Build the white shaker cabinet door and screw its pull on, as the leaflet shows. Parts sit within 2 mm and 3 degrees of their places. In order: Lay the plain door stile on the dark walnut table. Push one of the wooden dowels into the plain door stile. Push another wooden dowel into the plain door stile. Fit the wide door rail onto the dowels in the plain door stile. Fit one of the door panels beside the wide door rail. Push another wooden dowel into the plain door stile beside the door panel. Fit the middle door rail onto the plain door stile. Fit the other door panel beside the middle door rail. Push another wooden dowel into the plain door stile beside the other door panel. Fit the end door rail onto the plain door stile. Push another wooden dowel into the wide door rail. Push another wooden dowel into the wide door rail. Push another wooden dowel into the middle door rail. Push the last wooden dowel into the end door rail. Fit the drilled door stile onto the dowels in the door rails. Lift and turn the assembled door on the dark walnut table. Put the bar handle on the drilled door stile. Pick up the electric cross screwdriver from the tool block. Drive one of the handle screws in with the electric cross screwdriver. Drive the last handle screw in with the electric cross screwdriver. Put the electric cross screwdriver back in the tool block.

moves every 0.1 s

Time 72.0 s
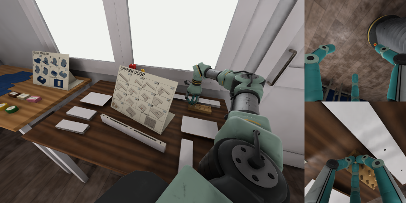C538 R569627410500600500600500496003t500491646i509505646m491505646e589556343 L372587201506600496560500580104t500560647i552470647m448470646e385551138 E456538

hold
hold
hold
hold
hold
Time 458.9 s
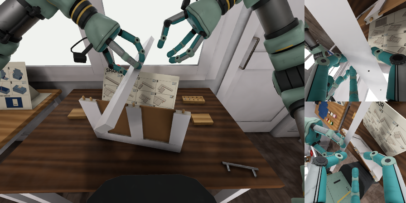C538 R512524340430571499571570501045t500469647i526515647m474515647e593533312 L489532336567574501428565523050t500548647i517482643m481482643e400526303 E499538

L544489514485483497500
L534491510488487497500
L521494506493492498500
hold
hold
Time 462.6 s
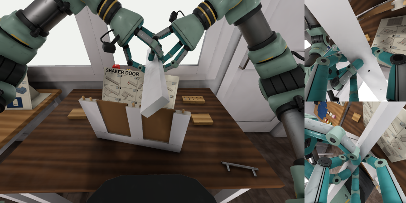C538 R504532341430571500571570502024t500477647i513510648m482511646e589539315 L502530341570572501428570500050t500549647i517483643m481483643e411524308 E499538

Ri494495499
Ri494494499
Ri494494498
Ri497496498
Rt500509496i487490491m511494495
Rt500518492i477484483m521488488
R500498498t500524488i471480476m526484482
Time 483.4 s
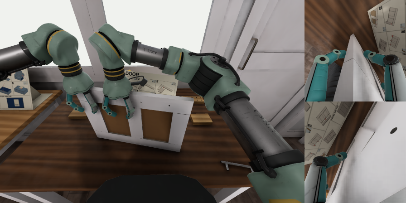C538 R471576331498600501481501402046t500469647i527515647m473515647e539535322 L436576338502600502518497598045t500531646i527485647m473485647e382534294 E499538

R498520501
R499522501
R499522501
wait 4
R499523502 L500524500
L500525500
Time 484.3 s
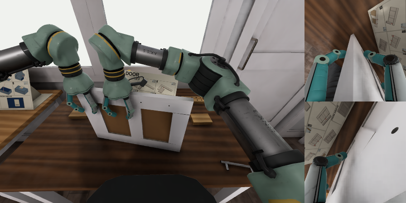C538 R471577331498600502481501402046t500469647i527515647m473515647e539535323 L436577338502600503518497598045t500531646i527485647m473485647e382534294 E499538

R499525502 L500526500
Re498521504
R499526502
hold
hold
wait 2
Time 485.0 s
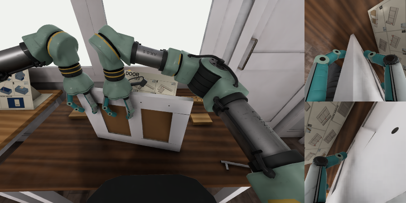C538 R471577331498600502481502402046t500469647i527515647m473515647e538536323 L436577338502600503518497598045t500531646i527485647m473485647e382534295 E499538

R500517501498500499500
R502508500499500500500
R513502498
R526496495 L500526500
R544496491
R556496489
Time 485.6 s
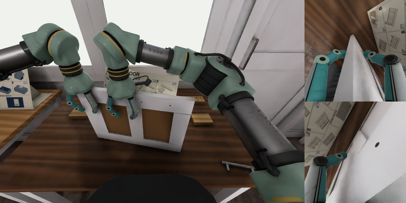C538 R477576329499600501481501402046t500469647i527515647m473515647e545535323 L436577338502600503518497598046t500531646i527485647m473485647e383533294 E499538

R562497489
R562498489499500500500
R562500489498500499500
R559501490
R549503492e544508494
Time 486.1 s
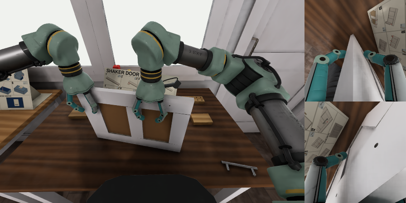C538 R501575325499600501481500402046t500469647i527515647m473515647e568537322 L436577338502600503518497598045t500531646i527485647m473485647e382534293 E499538

R536506494
R521508497
R510510499
R504512500499500499500
R502515500
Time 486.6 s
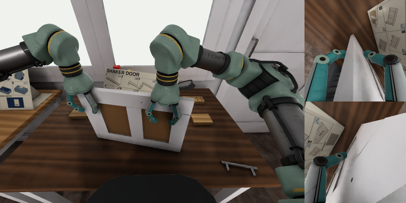C538 R510576323499600501481501402046t500469647i527515647m473515647e577539321 L436577338502600503518497598045t500531646i527485647m473485647e382534294 E499538

R501519501
R501521501
R501522501
hold
hold
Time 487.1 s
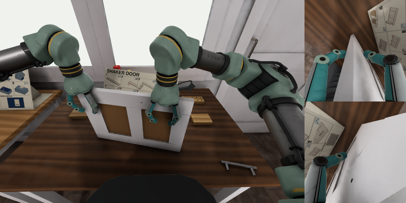C538 R510577324500600502481502402046t500469647i527515647m473515647e577539322 L436577338502600503518497598045t500531646i527485647m473485647e382534295 E499538

hold
hold
R502522502
R502523502
R502524502
hold
R502524502
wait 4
R502518502 L500520500
R502509502 L500511500
R501493502 L500495500
R501475501 L500475500
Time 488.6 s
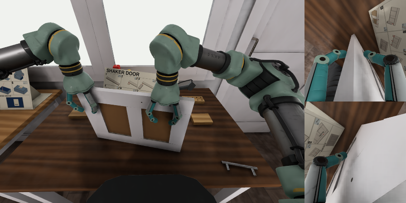C538 R510576323501600500481500402046t500469647i527515647m473515647e577538320 L436576337501600500518499598046t500531646i527485647m473485647e383533293 E499538

R501452500 L501452499
R500431497 L501430496
R500422494 L502420494
R500423495 L501421496
R501435498 L502434498
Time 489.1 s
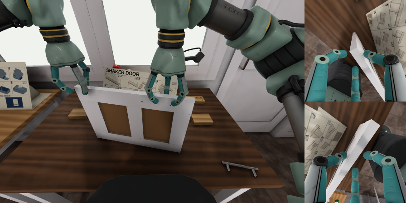C538 R510550322500600500481500402046t500469647i527515647m473515647e575520314 L436550336500600500519500598046t500531646i527485647m473485647e388517290 E499538

R501449500 L501448500
R501469500 L501468500
R500484499
hold
hold
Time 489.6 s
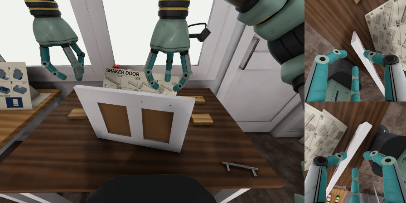C538 R510540322500600499481499402046t500469647i527515647m473515647e573509309 L436540336500600500518500598046t500531646i527485647m473485647e393507287 E499538

R501499499
hold
hold
hold
hold
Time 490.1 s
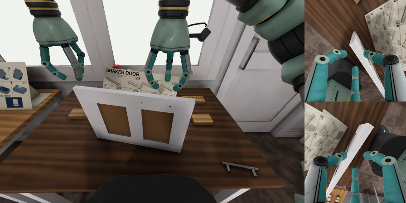C538 R510540322500600500481500402046t500469647i527515647m473515647e573509309 L436540336500600500518500598046t500531646i527485647m473485647e393507287 E499538

hold
hold
hold
R501498499 L501497498
R501492499e499497503 L501492498e501496504
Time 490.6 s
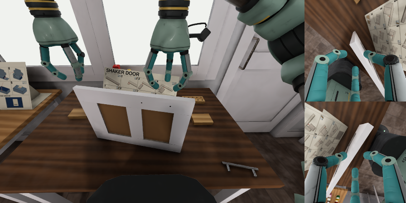C538 R510540322500600500481499402046t500469647i527515647m473515647e573509309 L436540336500600500518500598046t500531646i527485647m473485647e393507287 E499538

R501483499e499488503 L501483498e501487504
R501473498e499478502 L502473499e502477503
R501466498e498469499 L501465499e504469501
R501465498e499468498 L501465499e504468501
R501467498e499469499 L501467498e503470501
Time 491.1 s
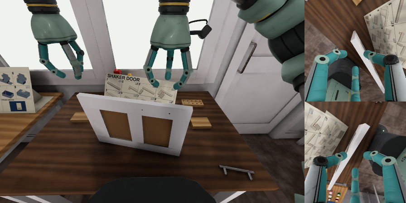C538 R510538322500600500481500402046t500469647i527515647m473515647e573509308 L436538336500600500518500598046t500531646i527485647m473485647e394508287 E499538

R501470499e499472501 L501470498e502472502
R501471499e500473501 L501471499e502473503
R501473499e500475502 L501473499e501474503
R501478499e501479504 L501478499e499478504
Re501487504 L501486499e499485504
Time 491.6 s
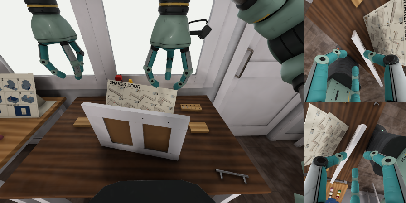C538 R510539322500600500481500402046t500469647i527515647m473515647e573509309 L436539336500600500519500598046t500531646i527485647m473485647e394508287 E499538

R501493499 Le499493503
R501498499
hold
hold
hold
R514495498500500506500 L512504496
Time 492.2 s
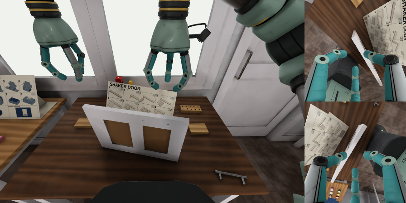C538 R510540322500600500481499402046t500469647i527515647m473515647e573510309 L436540336500600500518500598046t500531646i527485647m473485647e393508287 E499538

R529492498500500512500 L523511493
R552488499500500522500 L542523490
R571484499500500529500 L557532488
R583482499500500535500 L568540485
R585481498500500536500 L572543484501500500500
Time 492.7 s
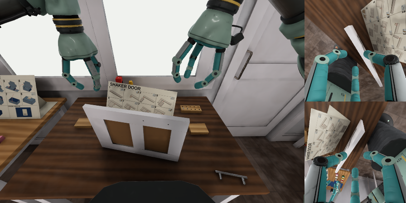C538 R528536322472596499482494402046t500469647i527515647m473515647e598521305 L451550333500600500519500598046t500531646i527485647m473485647e397514295 E499538

R574484497500500532500e570551467 L572544483e538534542
R557487497500500524500 L568542483e542534540
R534491498500500515500 L557536485
L543528488
L526517492
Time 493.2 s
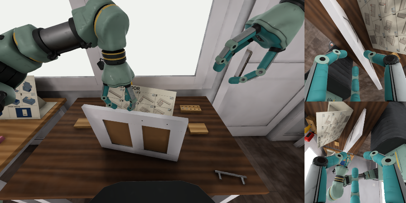C538 R548531322443582499485488402046t500469647i527515647m473515647e617536295 L476565328499600501519499598046t500531646i527485647m473485647e411525309 E499538

hold
hold
R499499498
hold
hold
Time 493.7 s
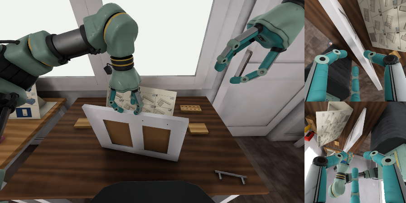C538 R549531322442582499485488402046t500469647i527515647m473515647e618536295 L480568327500600501518499598046t500531646i527485647m473485647e414527311 E499538

hold
hold
R497498498 L497499499
R496498498 L496498499
hold
hold
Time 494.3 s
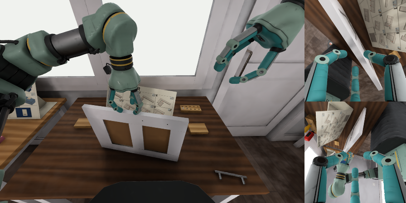C538 R548531322443582499485488402046t500469647i527515647m473515647e618536295 L479568327500600501518499598046t500531646i527485647m473485647e413527311 E499538

L499499499
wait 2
L499507499
L498516500500501500500
L498527500
L498533500
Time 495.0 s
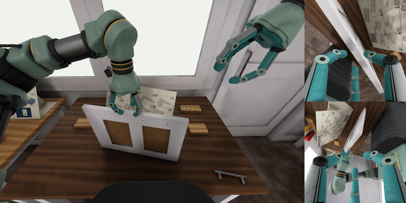C538 R548531322443582499485488402046t500469647i527515647m473515647e618536295 L479572327500600501519500598046t500531646i527485647m473485647e413530312 E499538

L499532500
L499525499
L499515499
hold
hold
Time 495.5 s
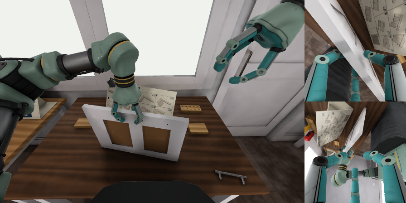C538 R548531322443582499485488402046t500469647i527515647m473515647e618536295 L479581327500600500519500598046t500531646i527485647m473485647e412536313 E499538

hold
hold
Lt500496501i495503500m505502500
hold
Lt500495500m505503500
Lt500494500i495503500m505503500
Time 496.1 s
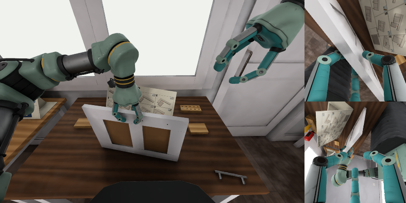C538 R548531322443582499485488402046t500469647i527515647m473515647e618536295 L479581327500600500519500598037t500527647i523487647m477487647e412536313 E499538

Lt500494500i495503500m504503500
Lt500495500i495503500m505503500
Lt500494500i495503500m505503500
Lt500499500i495503500m501501500
Li494504499
